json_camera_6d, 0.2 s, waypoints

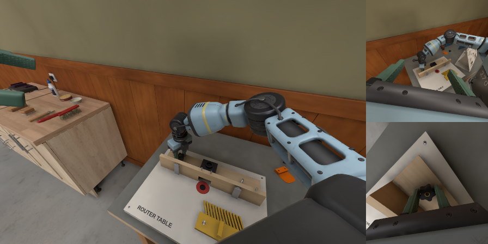R -14 172 689, -1 81 58, 78 -36 51, 37. L -262 -71 217, 74 2 67, 49 65 -57, 110. Base. Camera 593, 0 -82 -58
{"right": {"position": [-0.014, 0.172, 0.689], "rotation": [-0.622, -0.458, 0.636, 0.783, -0.357, 0.509], "gripper": 0.037}, "left": {"position": [-0.262, -0.071, 0.217], "rotation": [0.452, -0.756, -0.474, 0.494, 0.655, -0.572], "gripper": 0.110}, "base": [0.000, 0.000, 0.000]}

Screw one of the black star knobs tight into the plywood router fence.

{"right": {"position": [-0.010, 0.175, 0.687], "rotation": [-0.164, -0.566, 0.808, 0.986, -0.094, 0.135], "gripper": 0.033}, "left": {"position": [-0.261, -0.071, 0.216], "rotation": [0.453, -0.755, -0.475, 0.494, 0.655, -0.571], "gripper": 0.110}, "base": [0.000, 0.000, 0.000]}
